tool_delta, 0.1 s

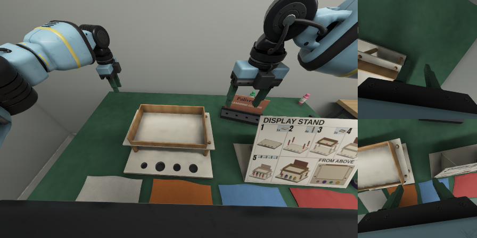R 201 244 291, 0 100 0, 100 0 -2, 76. L -299 326 504, 1 100 0, -9 0 100, 36. Base. Camera 1373, 0 74 67, 100 0 0

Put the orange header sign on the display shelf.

R500501500 L500500500 B498467482
